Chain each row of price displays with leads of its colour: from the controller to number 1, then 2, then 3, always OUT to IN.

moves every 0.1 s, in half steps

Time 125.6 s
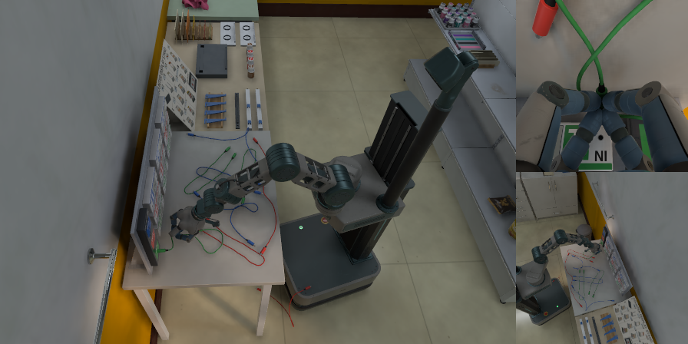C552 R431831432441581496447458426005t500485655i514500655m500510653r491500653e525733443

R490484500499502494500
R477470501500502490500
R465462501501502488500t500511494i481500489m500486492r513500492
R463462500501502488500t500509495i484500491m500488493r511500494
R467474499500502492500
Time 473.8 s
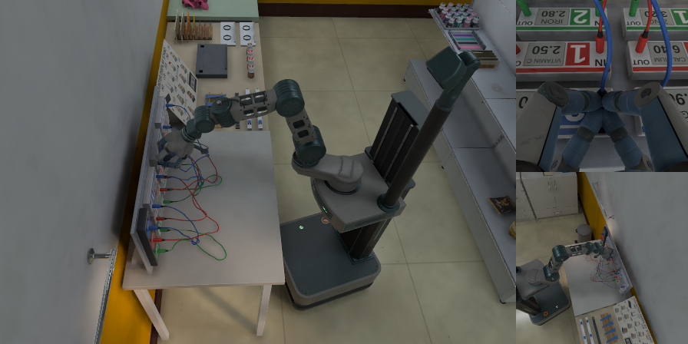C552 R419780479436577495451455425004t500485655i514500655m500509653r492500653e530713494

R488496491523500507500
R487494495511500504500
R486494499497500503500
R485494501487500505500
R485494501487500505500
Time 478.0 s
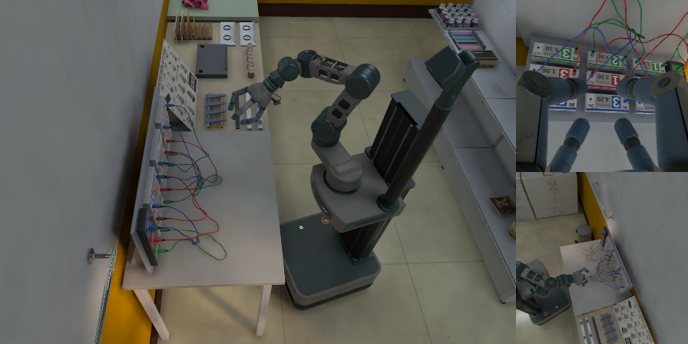C552 R489763528430567476479448417051t500465658i535500658m500535658r465500657e596710516

R534496530500494502500
R515498516500496500500
R505500505
hold
hold
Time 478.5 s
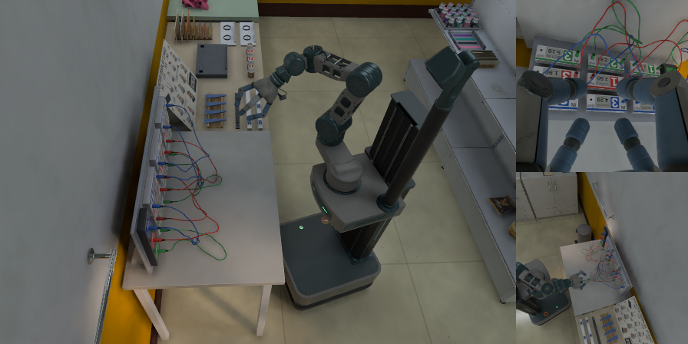C552 R494763532431567473481447417051t500465658i535500658m500535658r465500657e596709517

hold
hold
hold
hold
hold
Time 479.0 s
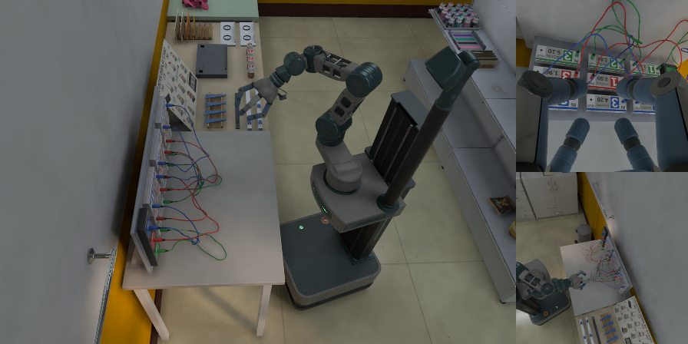C552 R494763532431567473481447417051t500465658i535500658m500535658r465500657e596709517

hold
hold
hold
hold
hold
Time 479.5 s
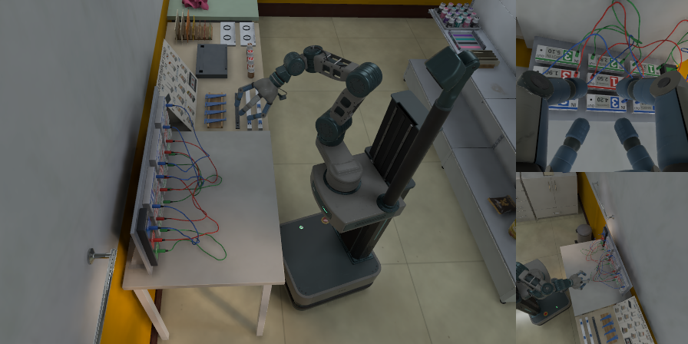C552 R494763532431567473481447417051t500465658i535500658m500535658r465500657e596709517

done
